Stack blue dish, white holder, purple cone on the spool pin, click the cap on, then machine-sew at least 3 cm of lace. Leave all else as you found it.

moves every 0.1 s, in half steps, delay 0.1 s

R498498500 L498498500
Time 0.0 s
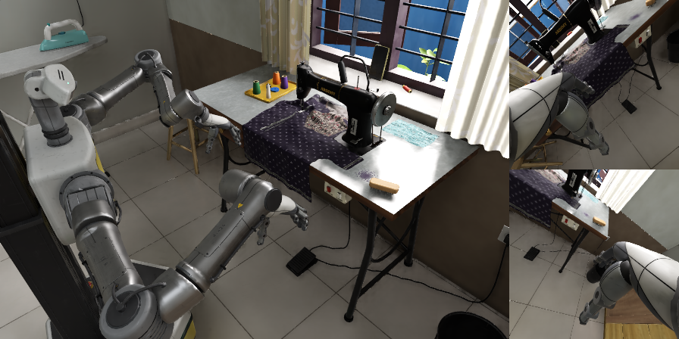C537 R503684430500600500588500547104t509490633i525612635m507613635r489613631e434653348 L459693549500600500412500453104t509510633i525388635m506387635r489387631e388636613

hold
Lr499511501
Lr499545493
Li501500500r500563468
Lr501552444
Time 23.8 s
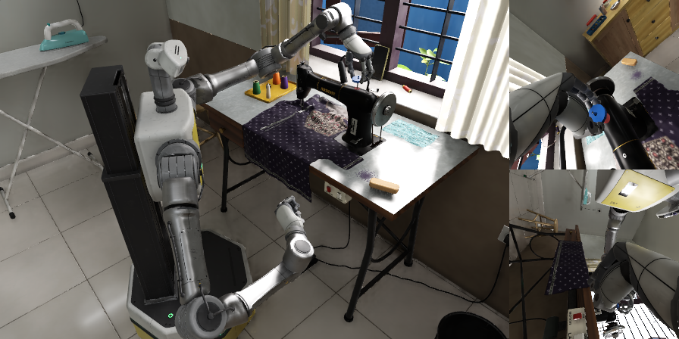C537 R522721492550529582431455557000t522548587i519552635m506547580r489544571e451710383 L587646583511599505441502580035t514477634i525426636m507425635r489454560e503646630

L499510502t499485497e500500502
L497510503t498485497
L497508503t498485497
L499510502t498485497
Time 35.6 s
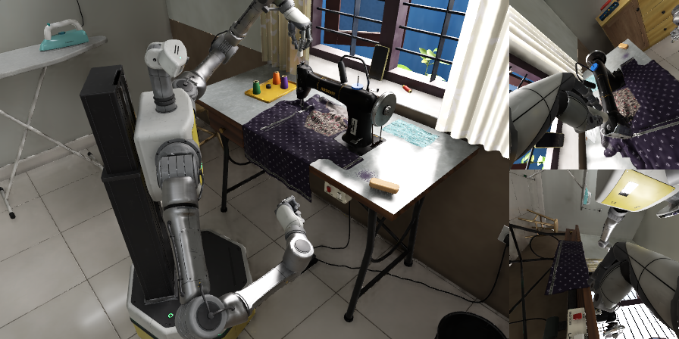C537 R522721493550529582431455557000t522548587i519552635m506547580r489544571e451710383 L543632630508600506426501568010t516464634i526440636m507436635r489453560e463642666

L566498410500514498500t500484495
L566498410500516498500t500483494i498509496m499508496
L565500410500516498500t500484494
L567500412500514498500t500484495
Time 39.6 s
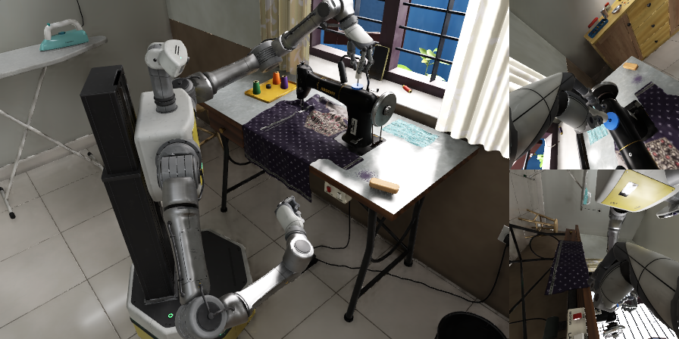C537 R522721492550529582431455557000t522548587i519552635m506547580r489544571e451710383 L587637583509599505440502580010t516465634i525441636m507436635r489453560e504638627

L497510503t498488496
L497508503t497488496
L497508503t497488496
L497508503t497489497
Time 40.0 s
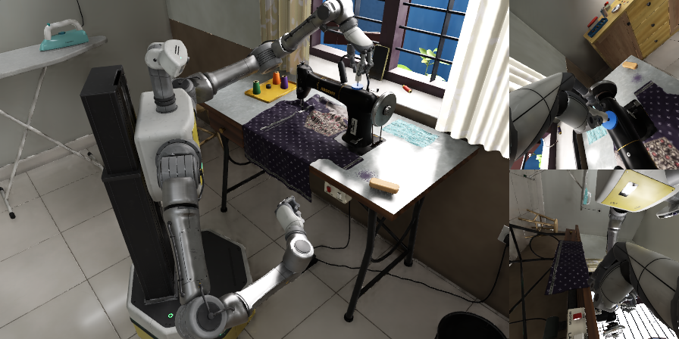C537 R522721492550529582431455557000t522548587i519552635m506547580r489544571e451710383 L587640583509599505440502580010t516465634i525440636m507436635r489453560e504640628

L499510502t497489497
L499510502t497489497
L497510503t497488496
L497510503t497488496
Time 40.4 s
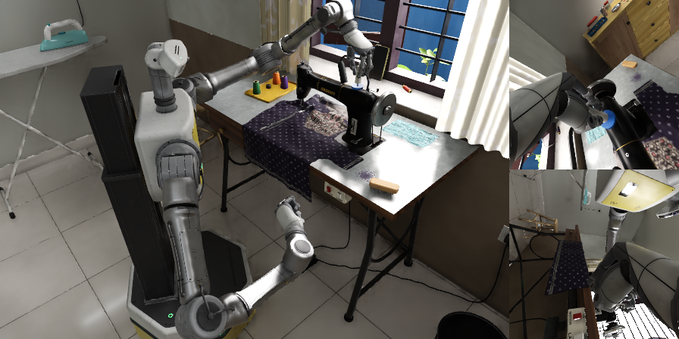C537 R522721492550529582431455557000t522548587i519552635m506547580r489544571e451710383 L587642583509599505440502580010t516465634i525440636m507436635r489453560e503642629

L497510503t497488496i499507497
L496508501t497486496i499508497m500506498
L496508501t497489497i499507498m500505498
Lt497489497i499506498
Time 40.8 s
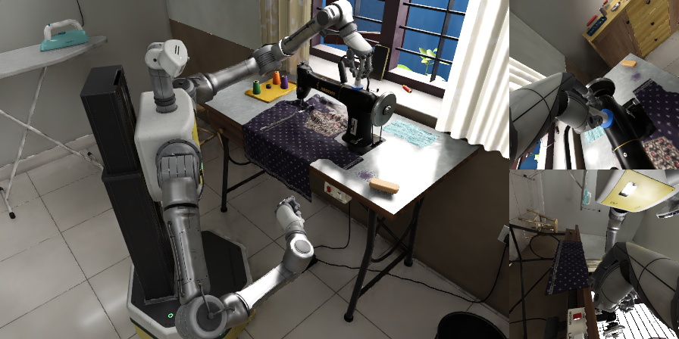C537 R522721492550529582431455557000t522548587i519552635m506547580r489544571e451710383 L587645583509599505440502580010t516464634i526441636m507436635r489453560e503643630

Lt497489497
Lt497489497
Lt497489497
Lt497492497i498504498m500504498
Lt499497499i499501499m500501499
Lt500501500i501500500m500499500
Li501500500
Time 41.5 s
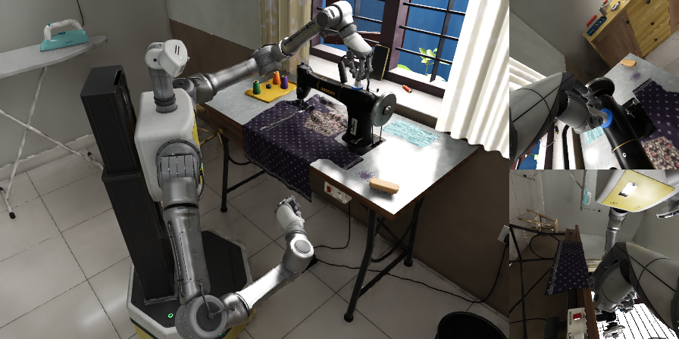C537 R522721492550529582431455557000t522548587i519552635m506547580r489544571e451710383 L587645583509599505440502580011t516465634i526440635m507435635r489453560e503644630

Lt500501500i500499500m500499500
Lt500501500
Lt500503500i499497500m500497500
Lt499503500i500496500m500496500
